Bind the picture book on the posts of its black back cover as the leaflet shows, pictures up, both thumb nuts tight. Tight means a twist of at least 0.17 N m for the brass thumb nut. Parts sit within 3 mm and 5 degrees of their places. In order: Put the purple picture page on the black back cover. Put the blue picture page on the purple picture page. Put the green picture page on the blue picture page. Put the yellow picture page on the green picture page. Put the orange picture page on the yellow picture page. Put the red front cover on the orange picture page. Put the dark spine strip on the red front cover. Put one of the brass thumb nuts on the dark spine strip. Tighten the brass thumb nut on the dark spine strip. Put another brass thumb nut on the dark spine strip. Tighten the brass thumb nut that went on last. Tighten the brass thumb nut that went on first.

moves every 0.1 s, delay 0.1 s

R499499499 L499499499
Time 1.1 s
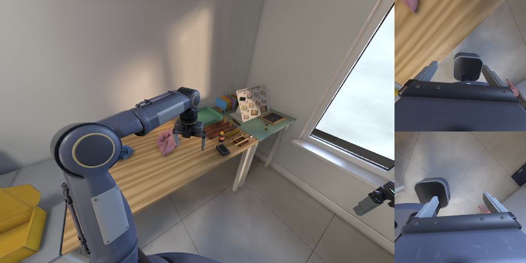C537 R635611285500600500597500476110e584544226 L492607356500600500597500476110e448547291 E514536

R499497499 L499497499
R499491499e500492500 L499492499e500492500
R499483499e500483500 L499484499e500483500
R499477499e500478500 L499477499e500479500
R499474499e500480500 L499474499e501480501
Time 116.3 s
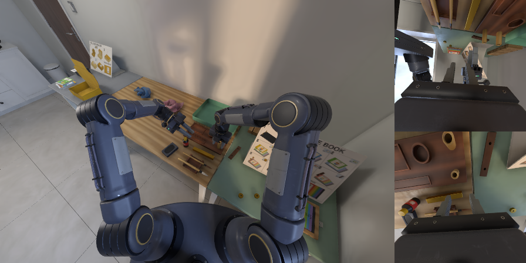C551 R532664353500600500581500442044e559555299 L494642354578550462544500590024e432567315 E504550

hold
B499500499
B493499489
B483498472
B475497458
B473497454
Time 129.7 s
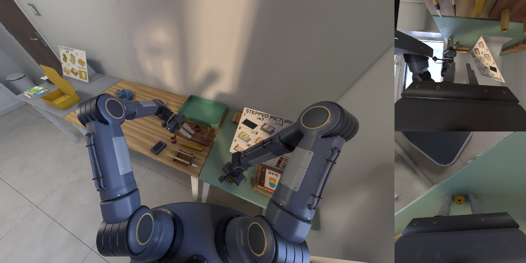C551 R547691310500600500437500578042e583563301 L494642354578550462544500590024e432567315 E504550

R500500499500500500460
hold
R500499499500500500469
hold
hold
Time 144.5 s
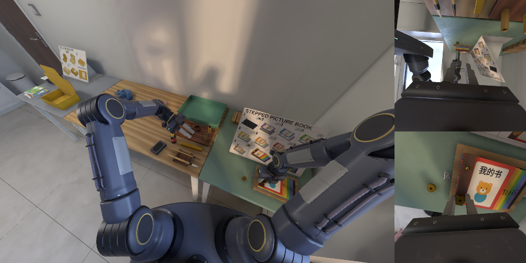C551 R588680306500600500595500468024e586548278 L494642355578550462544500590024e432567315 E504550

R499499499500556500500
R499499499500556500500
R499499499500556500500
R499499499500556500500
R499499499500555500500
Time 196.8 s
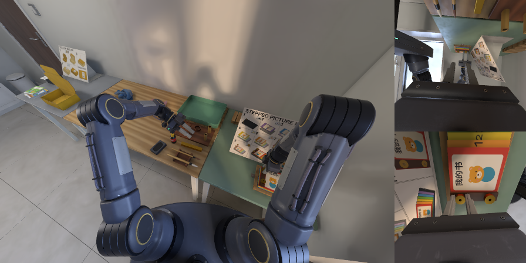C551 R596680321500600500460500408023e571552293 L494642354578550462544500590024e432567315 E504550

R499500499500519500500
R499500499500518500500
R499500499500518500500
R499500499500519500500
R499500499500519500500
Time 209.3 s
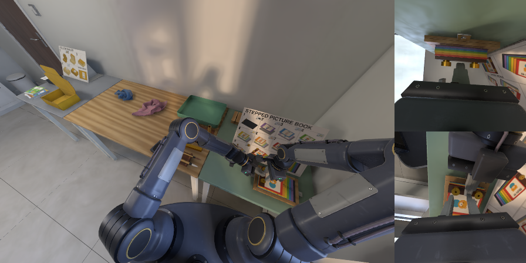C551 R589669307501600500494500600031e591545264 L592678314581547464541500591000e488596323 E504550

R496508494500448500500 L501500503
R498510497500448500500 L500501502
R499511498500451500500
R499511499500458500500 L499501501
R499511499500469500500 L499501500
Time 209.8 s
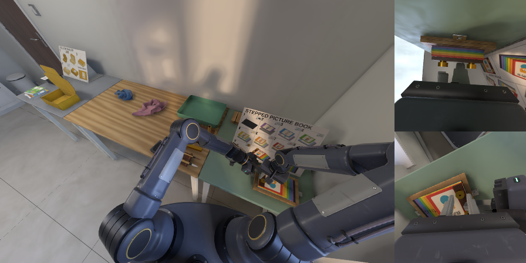C551 R588675306500600500416500555031e597549266 L592678315581547464541500591000e489597323 E504550

R499511500500482500500 L499502499
R499509499 L499502499
R499507499 L499502499
R499505499500501499469 L499503499
hold
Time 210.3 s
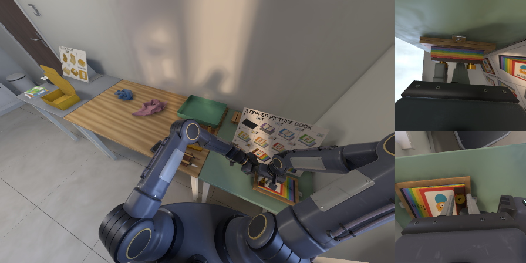C551 R588680306501600500409501541031e599552271 L592679315581547464541500591000e489598323 E504550

R500500499500500500500
hold
R499500500
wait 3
L498505499
L498507499
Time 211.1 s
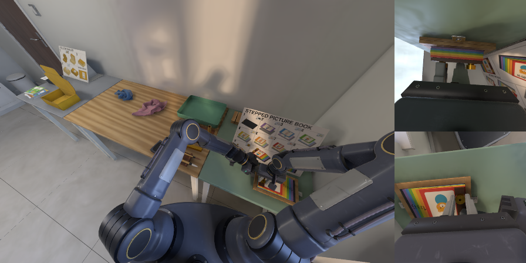C551 R588680306500600500409501541024e599552271 L593679316581546464541500591000e489598324 E504550

L498510499
L498511499
L498512498
L498513498
hold
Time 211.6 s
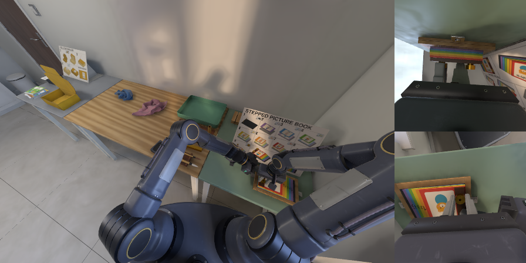C550 R588680306501600500409501541024e599552271 L593679316582545464541499591000e489600325 E504550

hold
R499499500501515500500
R499499500501530501500
R499499500501536501500
R499499500501536500500
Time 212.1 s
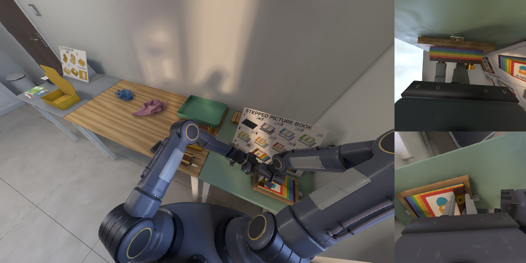C550 R588680306500600500425500566024e598551272 L593679316582544464541499591000e489600325 E504550

R499499500501535500500
R499499500501535501500
R499499500501535501500
R499499500501535500500
R499499500500536500500
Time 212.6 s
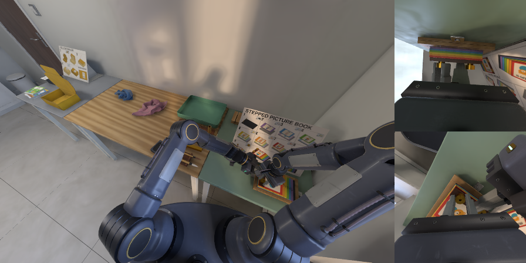C550 R588680306500600500483500598024e594550274 L593679316582544464541499591000e489600325 E504550

R498499500501536500500
R499499500501535500500
R499499500500535501500
R499499500501535501500
R499499500501536500500
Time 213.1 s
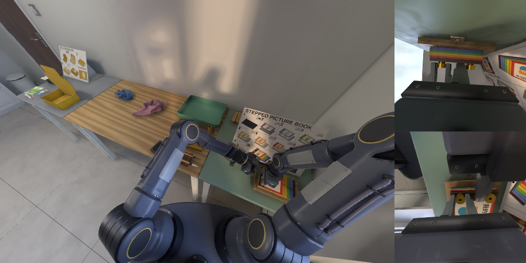C550 R588680306500600500549500587024e589549277 L593679316582544464541500591000e489600325 E504550

R499499501500535500500
R499499501500534500500
R499499501500535500500
R499499501500536500500
R499499501501535500500
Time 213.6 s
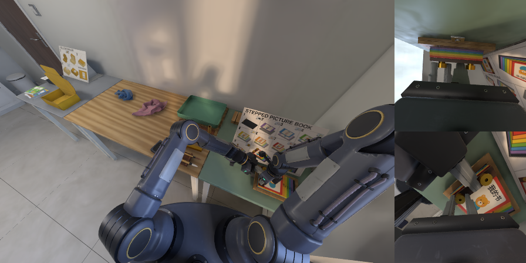C550 R588680306500600500593500537024e584548280 L593679316582544464541500591000e489600325 E504550

R499499501501532500510
R499499501501520500505
R500499499500495500500
hold
hold
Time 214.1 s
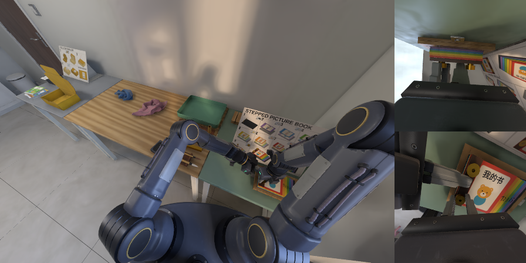C551 R588680306500600500599500510026e583547281 L593679316582544464541500591000e489600324 E504550

hold
hold
R499500499500504500471
R499500499500508500500
R499500499500509500500
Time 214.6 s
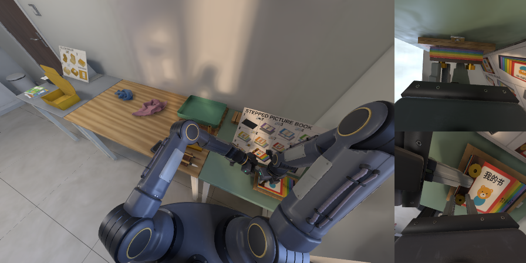C550 R588680306500600500600500505024e583547281 L593679316582544464541500591000e489600324 E504550

R499500499500509500500
R499500499500509500500
R499500499500509500500
R499500499500510501500
R499500499500510501500
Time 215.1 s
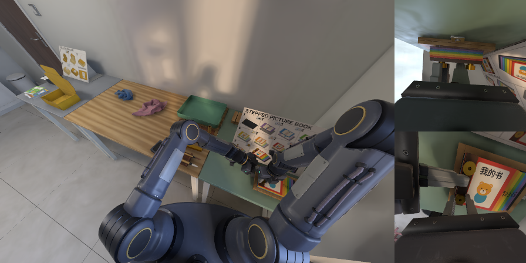C550 R588680306500600500599500488024e582547281 L593679316582544464541500591000e489600324 E504550

R499500499500509500500
R499500499500510500500
R499500500500510500500
R499500500500509500500
R499500500500506500500
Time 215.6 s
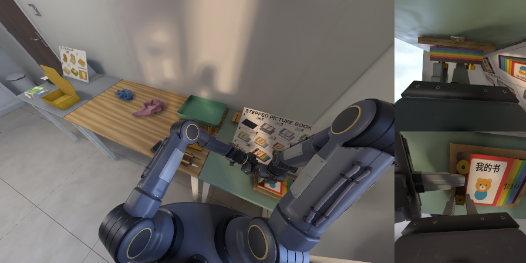C550 R588680306500600500596500473024e580547282 L593679316582544464541500591000e489600325 E504550

hold
R499500499
hold
R499500499500502500510
R499500499500502500508 L499508499501500502500
R499498499 L499503499500500501500
R500490500 L498500498501500502500
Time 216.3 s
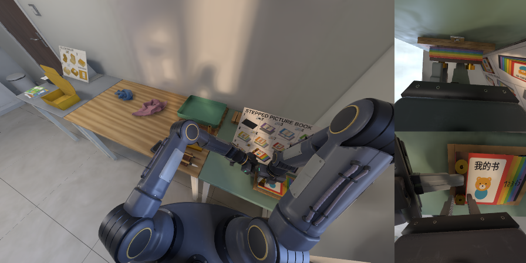C551 R588680306500600500595500470033e579547282 L593679316582544463541500591000e488600324 E504550

R500479499500501500517 L497496497502500504500
R502465499 L493487499
R507455500500500500500 L487479502
R518456502 L475476507
R526461504 L464474511500500500540
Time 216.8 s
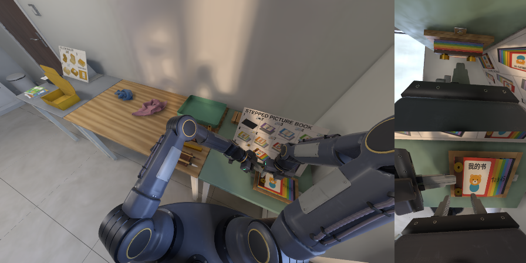C551 R592661306500600500595500469050e578539262 L587671317581547464541500591000e484590324 E504550

R524471503 L458472515
R517481502 L456472516
R508491501 L458474516
L461477516
L471483512
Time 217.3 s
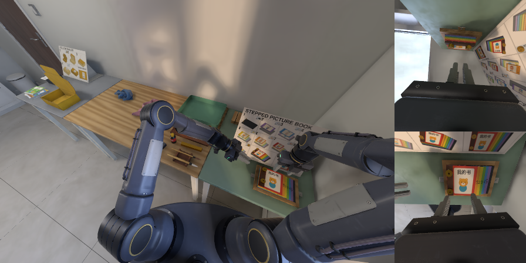C551 R600652307500600500595500469050e580538255 L564657326581547465540500592026e465576323 E504550

L480488508
L490494503
L497498500
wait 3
L499499499
L498499499
hold
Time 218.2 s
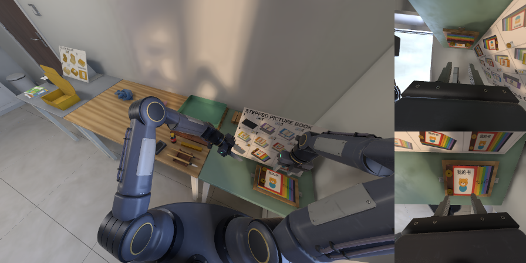C551 R600652307500600500595500469050e580538256 L559654328581547464541500591040e461573321 E504550

hold
hold
hold
hold
hold
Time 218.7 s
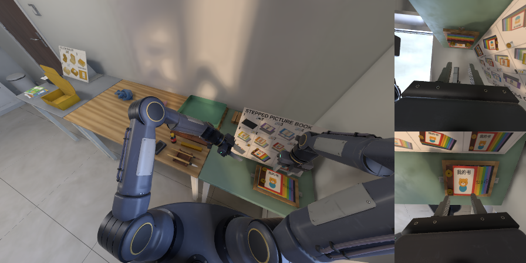C551 R600652307500600500595500469050e580538256 L559654328581547464541500591040e461573321 E504550

hold
hold
hold
hold
hold
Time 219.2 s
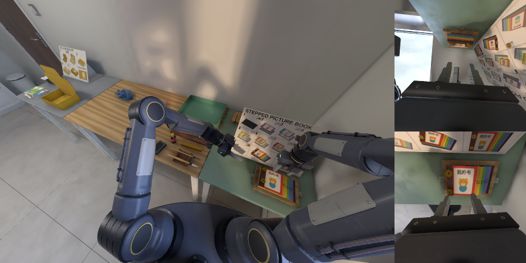C551 R600652307500600500595500469050e580538256 L559654328581547464541500591040e461573321 E504550

done
